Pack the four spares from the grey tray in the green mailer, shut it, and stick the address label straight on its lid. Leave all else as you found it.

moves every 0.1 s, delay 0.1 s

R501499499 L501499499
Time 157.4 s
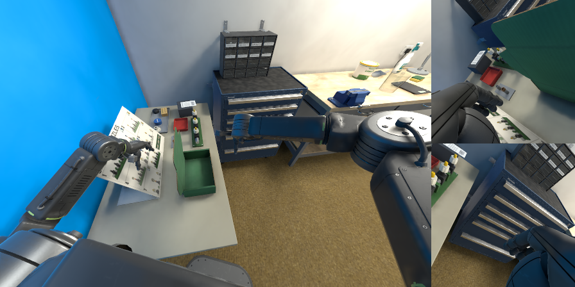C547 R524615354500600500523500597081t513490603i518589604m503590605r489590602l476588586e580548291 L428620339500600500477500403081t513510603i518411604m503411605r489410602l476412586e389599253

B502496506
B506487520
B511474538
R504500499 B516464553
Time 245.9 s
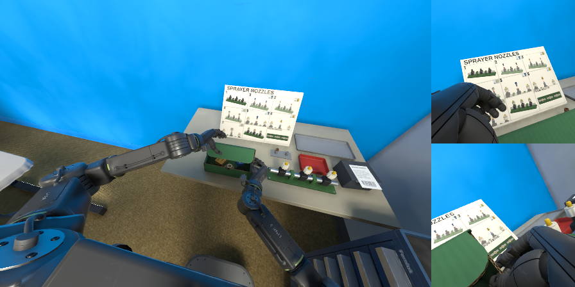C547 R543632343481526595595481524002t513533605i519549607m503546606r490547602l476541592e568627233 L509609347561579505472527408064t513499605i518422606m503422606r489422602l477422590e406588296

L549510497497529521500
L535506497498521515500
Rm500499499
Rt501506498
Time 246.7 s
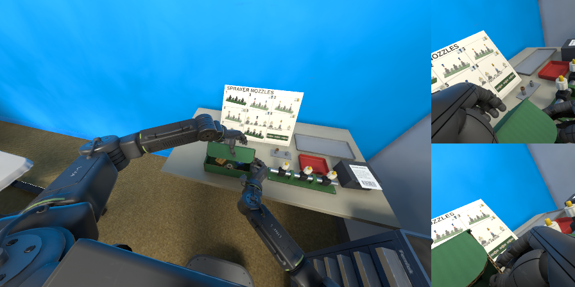C547 R543632343481526595595481524001t513533605i519549607m503545604r490547602l476541592e568627232 L525613346536592483435512424064t513499605i518422606m503422606r489422602l477421590e423580311

Rt500511496i498487495m501498499 L500506503
Rt500515495i498486495m501497499 L499512506501499499500e502502500
Ri499486495 L500516507
Rt500511496i500490496 L500517507
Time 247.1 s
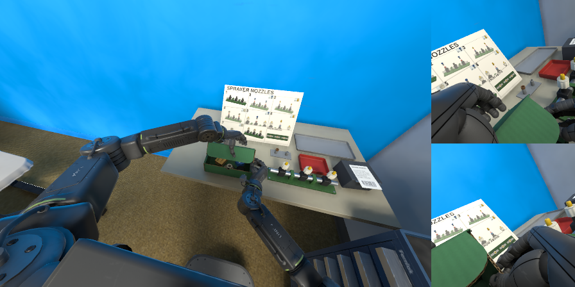C547 R543632343481526595595481524000t513534605i517548606m504545604r490547602l476541592e568627232 L525615347536592484436512424064t513499605i518422606m503422606r489422602l477421590e424580311

R500500499500500500500t500503499i501497499m500499500 L501515506
Rt500499500i500501500m500501500l500501500 L501512506t500498500i499501500m500502500r500501500l500501500
Rt500498500i500501500r500502500l500502500 L501509503t500494500i499502500m501501499
Rt500498500i500502500m500502500r500503500l500503500 L500507501501500499500t500489500i500505500m501502499r500505500l500502501
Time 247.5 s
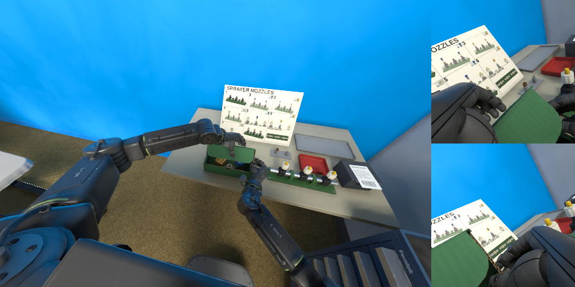C547 R543632343481526595595481524003t513532605i518549606m504546605r490547602l476542592e568627232 L526620349537592484436513424063t513498605i518423606m503423606r489422602l477422590e424582311

Rt500498500i500502500m500503500r500503500l500503500 L500505499t500493500i500503500m500501500l500504501
R500499498t500494500i500505499m500506500r500506500l500507500 L500503498502500498500t499500500i500499500r500502500l500502501
R500499493t500492499i500506499m500508500r500507500l500510500 L500503498502500498500t499503500i500501500m500501500r500498500l500499500
R499499487i500504499r500505500l500511500 L500503498503499498500t499503500r500498500l500499500
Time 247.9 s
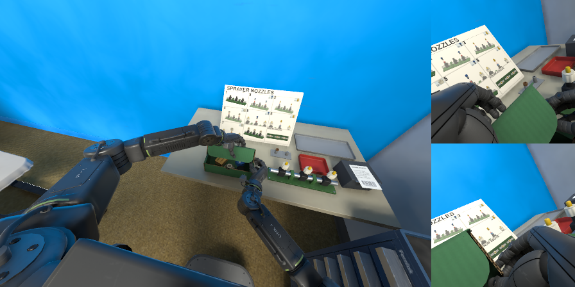C547 R543632343481526595595481524011t513528605i518553606m504550605r490552602l476548592e568627232 L526621349538591485436514424058t513495605i518423605m503424605r489426602l477424591e424583310

R500498479t499497500 L499503498503499498500t499502500
R502496472t499498500i500501500m500502500r500501501l500505500 Li500502500m500501500
R511488469t500493500i500506500m500507500r500507501l501508500e518498476 L499503497502500498500t499499500r500502500l500502500
R522479470t500491500i500509500m500509501r500509500l501510500e526495476 L499503498503500498500t499491500i499505500m500502500r500505500l500505500
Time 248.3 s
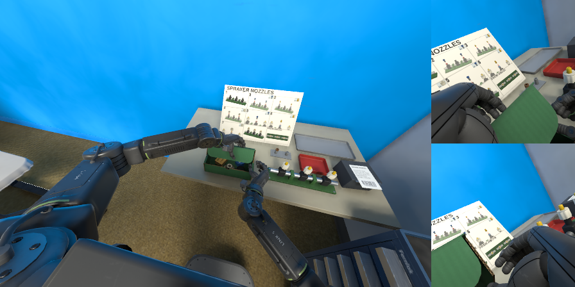C547 R543631337481527595595481524021t513523604i518556605m504556605r490557602l476558592e569627228 L526622349540591488437518424060t513497605i518424605m504425605r489425602l477424591e423584309

R531462478t500492500e532491483 L499505498505500496500
R534448486l500504500e532490491 L498507497507500494500m500503500r500504500l500502500
R531442492e529489500 L496511495509500491500t500495500i500506500m500504500
R526444496 L495514493511499489500t500494500i500507500m500505500r500503500l500502500
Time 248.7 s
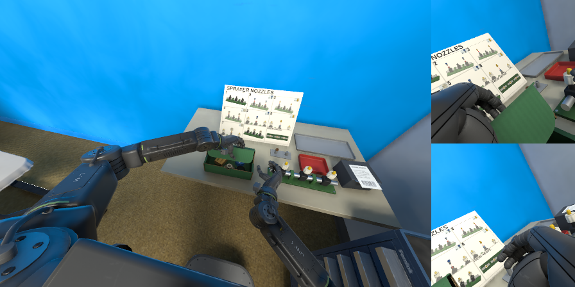C547 R552620330481527595595481524038t513514604i518565605m504564606r490565602l477567592e577625222 L525623349544589493438525425054t513492605i518425605m504426605r489429602l477429591e422586308

R518460498 L494516492513499487500i500507500r500501500
R509476499 L494517492514499487500t500494500r500501500l500502500
R504490499 L494518492513500487500r500501500
R501496499 L495518493512500488500t500494499i499505500m500504499r500502500l500502500
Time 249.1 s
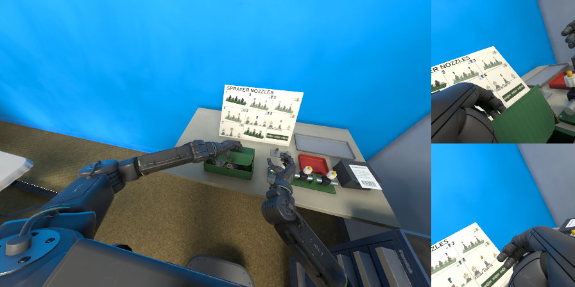C547 R558608330481527595595481524038t512514604i518565605m504564606r490565602l477567592e584623223 L524627348556583505443542429050t513490605i518428605m504428605r489430602l477431591e418594301

L495517493510500490500i499505500
L496516494508499492500t500494499i500506500m500505500l500502500
L497512496506499495500t499495500l500502500
Lt499495500
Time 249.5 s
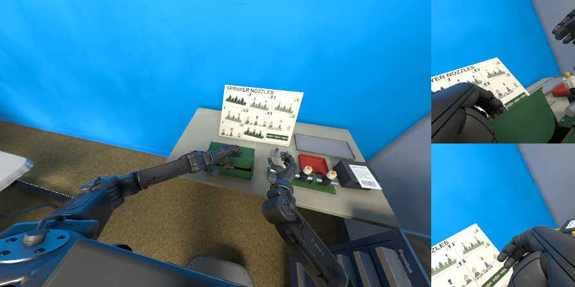C547 R558608330481526595595481524038t512514604i518565605m504564606r490565602l477567592e584623223 L523632346564576513448555435046t514488604i518430605m504429605r489431602l477433591e417603293

Lr500501500
hold
hold
Lt499497500i500502500m499503500
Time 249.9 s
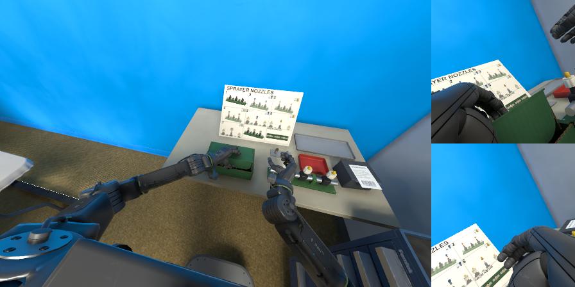C547 R558608330481526595595481524038t512514604i518565605m504564606r490565602l477567592e584623223 L523633346565574515449558436045t514488605i518431605m504430605r490431602l477434591e417606290

Lt499498500i500501500
R500500500 Lt499499500m499502500
Lt499499500i499500500
Lt499500500
R500499500
Lt498500500
Lt498498500i500502500m500503500
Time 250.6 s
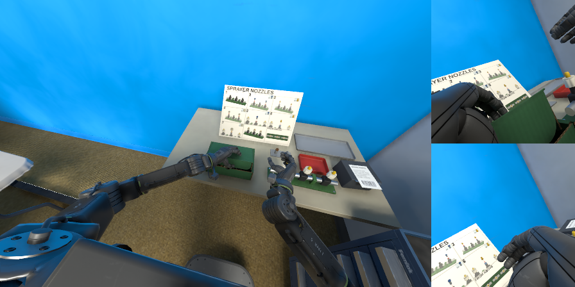C547 R558608330481526595595481524038t512514604i518565605m504564606r490565602l477567592e584623223 L523633346565574515449557436047t514489605i517430605m503430605r490431602l477434591e417606290

Lt498496500i500503500r500502500
Lt498494499i500504500m500504499
L499501498498500503500t499497500i500501500m500502500r500501500
L501501496495499508500t500501500i500499500m500499500r500499500
L501502494492498513500
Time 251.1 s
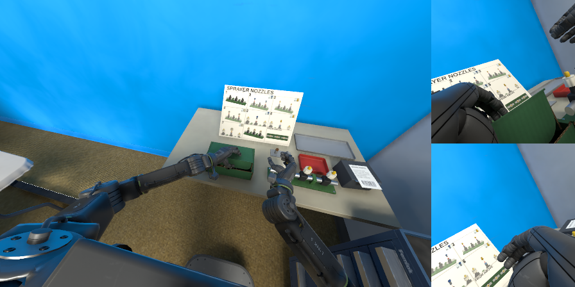C547 R558608330481526595595481524038t512514604i518565605m504564606r490565602l477567592e584623223 L523633346565575514449556435046t514489605i518431605m504430605r490431602l477434591e417606290

L502503492491496517500t500502500i500499500m500499500r500499500l500499500
L502506491492496519500t500501500i500498500m500499500r500499500l500497500
L502509490493496519500t500502500i500497500m500499500r500498500l500496500
L502511491495497517500m500499500r500498500
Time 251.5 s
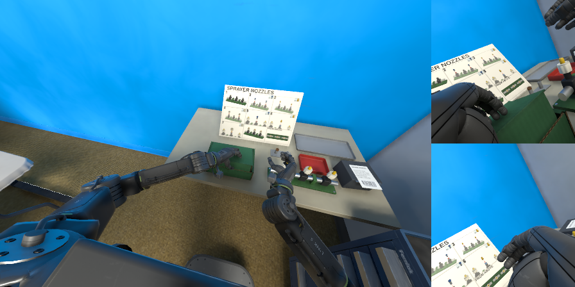C547 R558608330481526595595481524038t512514604i518565605m504564606r490565602l477567592e584623223 L523634344551586510443542429052t514492605i518429605m503426605r489428602l477432592e419603293

L502512492497497514500
L501512495499498511500i500501500m500502500
L501512496500498509500i500501500m500504500r500501500
L501510498
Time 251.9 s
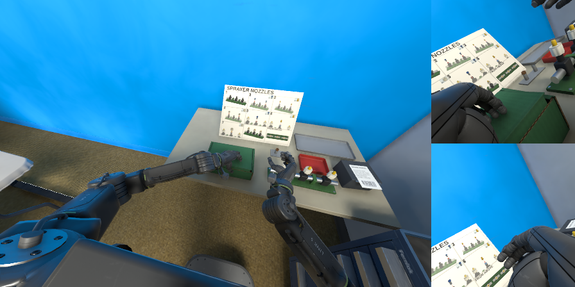C547 R558608330481526595595481524038t512514604i518565605m504564606r490565602l477567592e584623223 L523638342537592508440531426055t514493605i518428605m503423605r489426602l477430591e422603295

L500508498500499504500m500505500r500502500
Lm500506500
hold
Lm500506501
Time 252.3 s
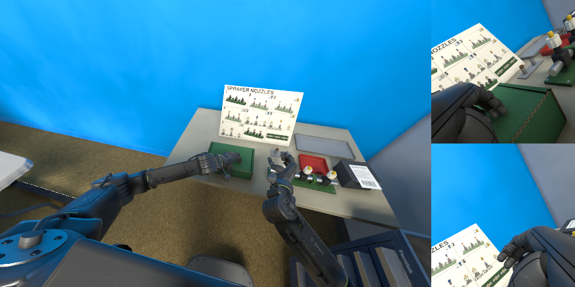C547 R558608330481526595595481524038t512514604i518565605m504564606r490565602l477567592e584623223 L523640341533594509440529425055t514493605i518428605m503424605r489427602l477430591e423603295

Lm500507501
L500501499
Lm500507500
hold
R500497499 L500499499m500506499e501495503
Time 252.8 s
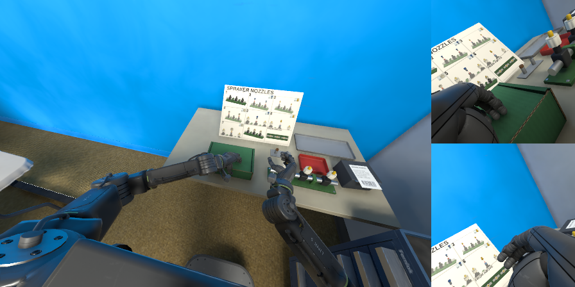C547 R558608330481526595595481524038t512514604i518565605m504564606r490565602l477567592e584623223 L523641341533594509440528425054t514493605i518428605m503426606r489427602l477430591e423604295

R500491499e501491501 L500492499e501489503
R500482499e501483501 L500482500e500480503
R500472499e500476502 L500472500500500500500t499500500m501500500l500499500e500474502
R500466499e500472503 L500465499m500497500l500495500e500470502
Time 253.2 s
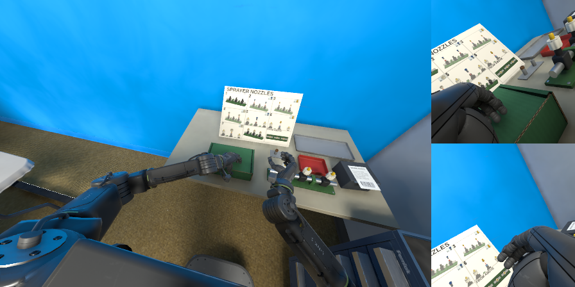C547 R558607330481526595595481524038t512514604i518565605m504564606r490565602l477567592e584623223 L523641341533594509440528425051t514493605i518428605m503431605r489427602l477430591e423604296

R500466499e499471502 L500465499t499501500e500469501
R500468499e500470501 L500468499m500497500l501498500e500470501
R499474499e500471499 L500474499e501472499
R499483499e500477499 Lm500499500e501479499
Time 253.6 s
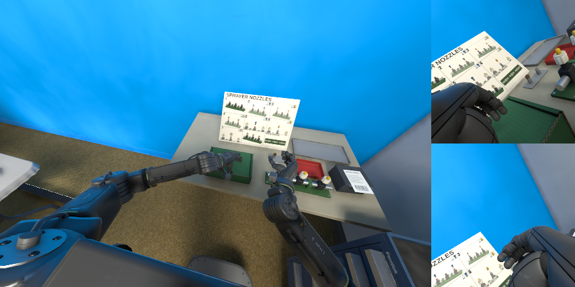C547 R558606330481526595595481524038t512514604i518565605m504564606r490565602l477567592e584624224 L523639341532594509440528425053t513494605i518428605m504428605r489427602l477426592e423604296

Lt499500500
hold
hold
R500499499
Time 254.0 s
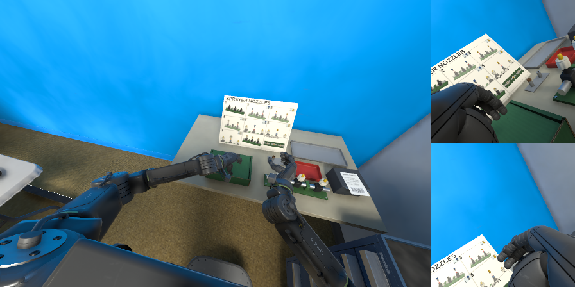C547 R558608330481526595595481524038t512514604i518565605m504564606r490565602l477567592e584623223 L523641341533594509440528425054t513494605i518428605m504427605r489427602l477426592e423603296

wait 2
R515503496497498496500t500496500i500504500m500505500r500504500l500504500 L497499503500502501500t500497500i500505500m500505500r500505500l500505500
R531508494494495491500 L494500508500505502500
R552515491490491485500e560463478 L490501515500508503500t500497500i500505500m500505500r500505500l499505500
R566519489487487481500e573446473 L488502519500511504500t500497500i500505500m500505500r500505500l499505500
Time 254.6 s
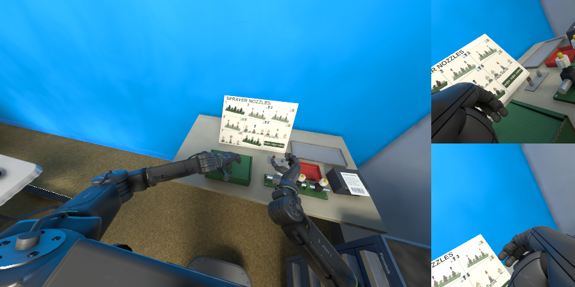C547 R563609329480531593593477528045t512511604i518568605m504568606r490568602l477571592e588621221 L523641343532595508437527427047t513492605i518432605m504432605r489432602l477431592e423602297

R575521487485486478500e576432472 L486502522500512505500t500496500i500505500m500505500r500505500l500505500
R579522486483485477500e569424474 L485502523500512505500i500505500m500505500r500505500l500505500
R580522486483485476500e559421478 L484501523500512505500t500496500i500505500m500505500r500505500l500505500
R580522486483485476500e547424484 L483501523500513505500t500495500i500505500m500505500r500505500l500505500
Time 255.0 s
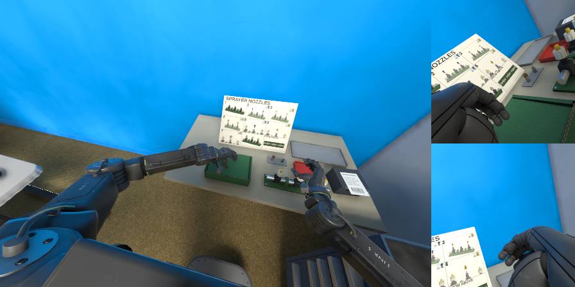C547 R585617325476550583581463546046t512510604i518569605m504569606r490569602l477571592e609603213 L518642349528596504427524436037t513488605i518438605m504438605r489438602l477437592e421594302

R580522486483486476500e536430490 L484501524500513505500t500495500i500505500m500505500r500504500l500505500
R580522486483486477500 L484502524500513505500t500495500i500505500m500505500r500504500l500505500
R580522486483486476500 L484502524500512505500t500494500i500506500m500505500r500504500l500505500
R580523486483486476500 L484501524501512505500t500494500i500506500m500505500r500504500l500505500
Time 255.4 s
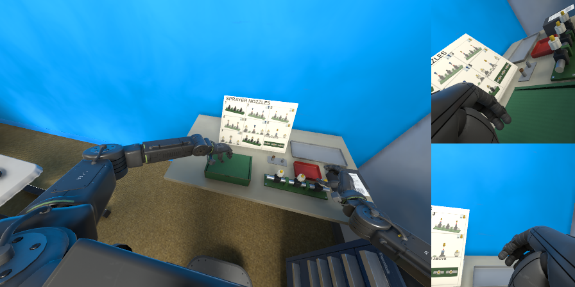C547 R610625321478569569562455565046t512510604i518569605m504569606r490569602l477571592e622581208 L513643357522597501418519446025t513482605i518445605m504444605r489443602l477443592e422585308

R580523486483486476500 L484501524501513504500t500494500i500506500m500505500r500504500l500505500
R579524485483485476500 L484501523501513504500t500494500i500506500m500505500r500504500l500505500
R579524485483485476500 L484502523500513504500t500494500i500506500m500505500r500504500l500505500
R577524485483486477500 L485502522500513504500t500494500i500506500m500505500r500504500l500505500
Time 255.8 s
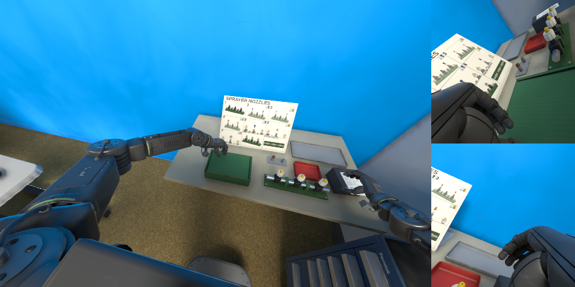C547 R635633317488584552538455581046t512510604i518569605m504569606r490569602l477571592e625573208 L508644364517598499411515458011t513475605i518452606m504450605r489449602l476450592e425582311

R571522486484487478500 L486502521500512504500t500494500i500505500m500505500r500505500l501505500
R561519487486489481500 L488501517500511504500t500493499i500504499m500505499r500505500l501504500
R542513490490492487500 L492501511t500493499r500505500
Lt500496499i500502500m500501500r500504500l500501500
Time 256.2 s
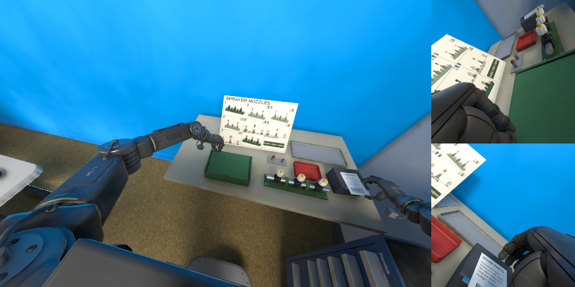C547 R657641312502593537517463591046t512510604i518569605m504569606r490569602l477571592e624577213 L504645371513599496405511469000t513468605i518459605m504457605r489454602l477456592e430584312

L497499501t500494498i500502499m500501500
L497499500501501500500
hold
hold
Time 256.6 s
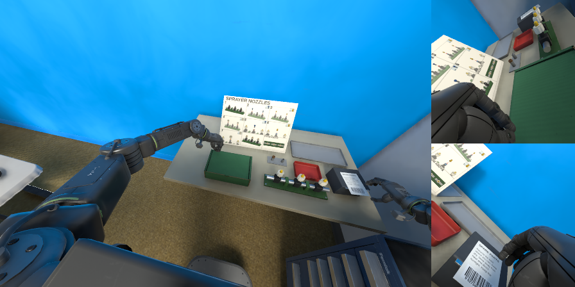C547 R661642311504594534513466593046t512510604i518569605m504569606r490569602l477571592e624578215 L503645372512599496405510472000t512465604i518458605m504458605r489458602l477456592e432584312

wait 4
R497498499 L498499499
hold
L498499499
hold
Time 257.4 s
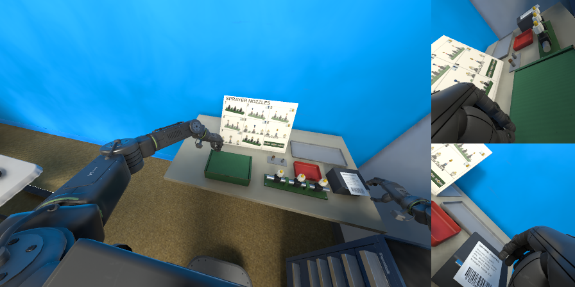C547 R660642311505594534513466593046t512510604i518569605m504569606r490569602l477571592e624578215 L503645372512599497405510472000t512465604i518458605m504458605r489458602l477456592e432584312

hold
R500509502
R501519506e490525513
R501528510500500499500
R501531512
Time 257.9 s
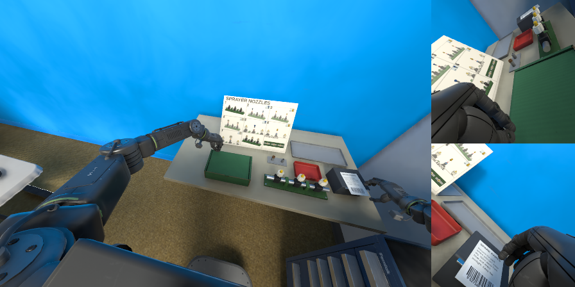C547 R661644312504594534513466593046t512510604i518569605m504569606r490569602l477571592e623580217 L503645372512599497405510472000t512465604i518458605m504458605r489458602l477456592e432584312

R500526513
R500519515
R500511516
R501506516t500504500i500497500m500497500r500497500l500498500
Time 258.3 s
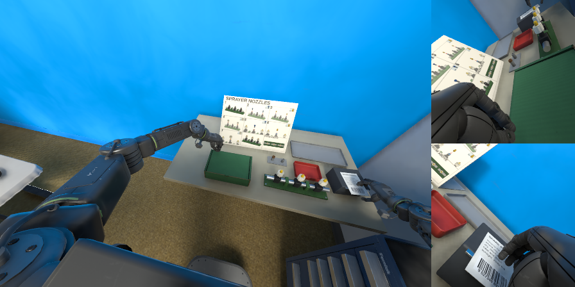C547 R661652316505594534513466593046t512510604i518569605m504569606r490569602l477571592e619589224 L503645372512599497405510472000t512465604i518458605m504458605r489458602l477456592e432584312

R500501511t500506500i500495500m500495500r500495500l500496500
Ri500495500m500495500l500496500
R499497500t500504500i500495500m500494500r500495500l500496500
R498496497t500504500i500495500m500494500r500495500l500496500
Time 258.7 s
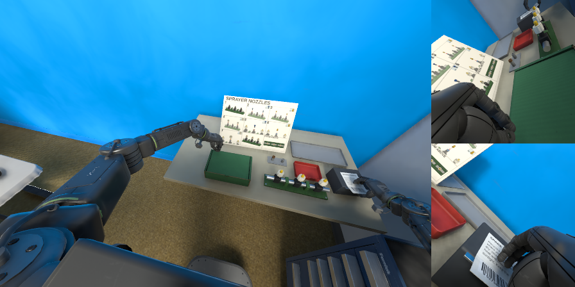C547 R662654320505594534513466593037t512515604i518564605m504565606r490565602l477567592e617591229 L503645372512599497405510472000t512465604i518458605m504458605r489458602l477456592e432584312

R498496496t500504500i500495500m500494500r500495500l500496500
R498496496t500504500i500495500m500494500r500495500l500496500
R498496496t500504500i500495500m500494500r500496500l500496500
Rt500504500i500495500m500494500r500496500l500496500
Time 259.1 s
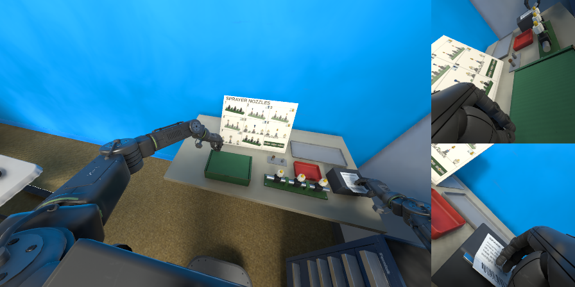C547 R662653320505594534513466593026t513519604i518558605m504557606r490559602l477562592e618591228 L503645372512599497405510472000t512465604i518458605m504458605r489458602l477456592e432584312

R499496496t500504500i500495500m500494500r500496500l500495500
R498496496t500504500i500495500m500494499r500496500l500495500
R498496496t500504500i500495500m500494499r500496500l500495500
R498496496t500505500i500495500m500494500r500496500l500495500
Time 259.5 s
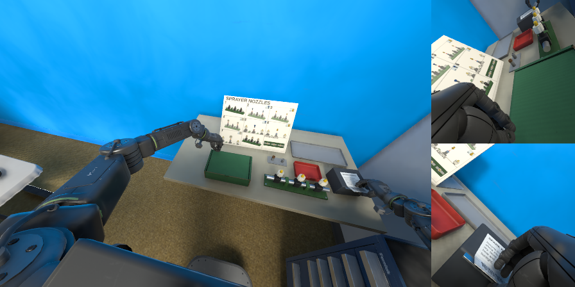C547 R662653319505594534513466593015t513524605i518552605m504550606r490554602l477557592e618590227 L503645372512599497405510472000t512465604i518458605m504458605r489458602l477456592e432584312

R498497496t500505500i500495500r500496500l500494500
R498497496t500505500i500494500r500495500l500494500
R498497496t500506500i500494500m500500499r500495500l500494500
R498497496t500506500i500498500r500495500l500494500
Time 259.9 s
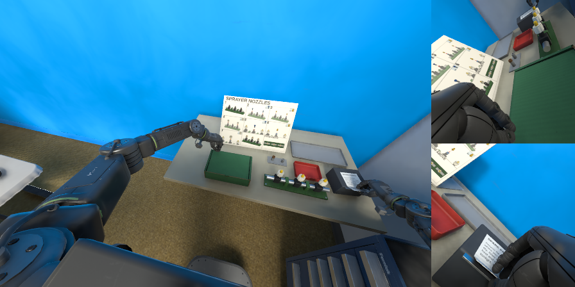C547 R661652318505594534513466593005t512529605i518546606m504547607r490548602l476550592e619589225 L503645372512599497405510472000t512465604i518458605m504458605r489458602l477456592e432584312

R499497496t501504498i500495498m500496498r500493500l500493500
Rt501508497i499491497m500494498r500493500l501494500
Rr500498499
Rt501508497r500497498
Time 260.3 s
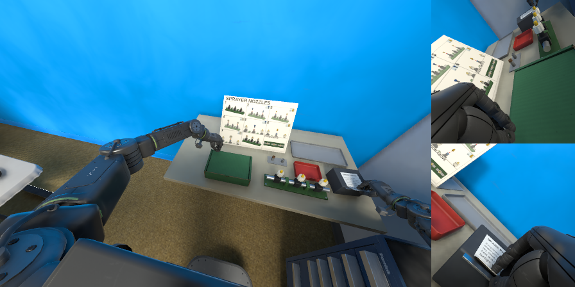C547 R661651317505594534513465593002t512531605i518545606m504545605r489543603l476542592e619589224 L503645371512599497405510472000t512465604i518458605m504458605r489458602l477456592e432584312

Rt501509497r500497498
R499500499t501509497i499493497r500498499
Rt501510497i499492497r501498499
Rt501511496e503494504
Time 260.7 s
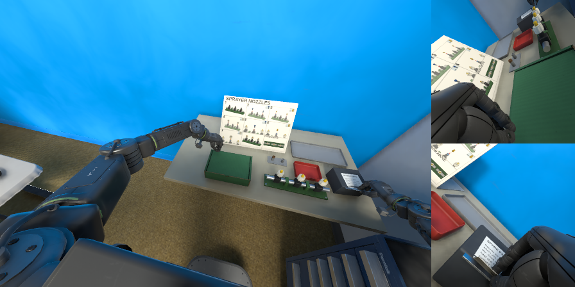C547 R662651317505594534513465593000t513532604i517544606m504544605r489542602l477540592e619589224 L503645372512599497405510472000t512465604i518458605m504458605r489458602l477456592e432584312

Rt501512495i500491496m500497499e506487506
R499500499e508482508
Rt502514495i499490496e508481509
Re507482509
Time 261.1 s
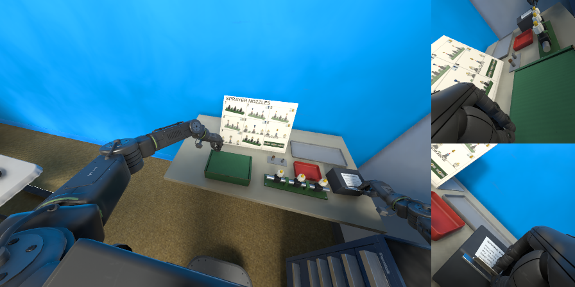C547 R661651317505594534513465593000t512533604i518543605m503544605r490542602l477540592e621586225 L503645372512599497405510472000t512465604i518458605m504458605r489458602l477456592e432584312

Re506483509
Re506484510
Re505484511
Re504485512
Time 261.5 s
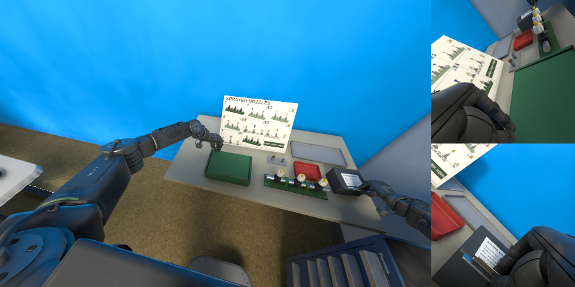C547 R661651317505594534513465593000t512533604i516543606m503544605r490542602l477540592e623580227 L503645372512599497405510472000t512465604i518458605m504458605r489458602l477456592e432584312

Re503485512
Rt502513495r500497498e503486513
Re502486514
R499499499
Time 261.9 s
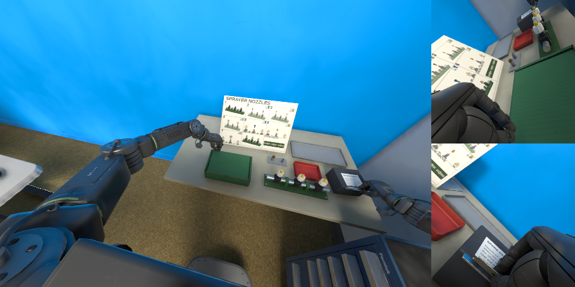C547 R661651317505594534513465593000t512533604i516543606m503544605r490542602l477540592e624575230 L503645372512599497405510472000t512465604i518458605m504458605r489458602l477456592e432584312

R500494502
R500488505
R501478510
R501470514
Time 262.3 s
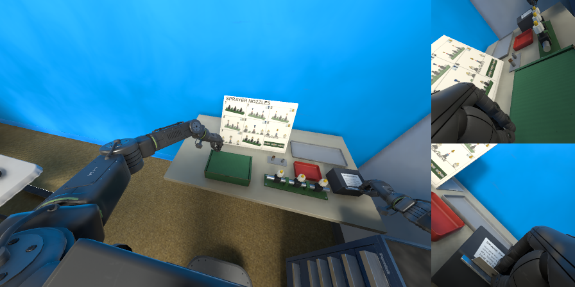C547 R661650318505594534513465593000t512534604i516543605m503543605r489541601l477540592e625572232 L503645372512599497405510472000t512465604i518458605m504458605r489458602l477456592e432584312

R501463519t501512495i501489495m500497499r500501501
R502459521
R502456524
R500454523i497493497m500495498r500499500
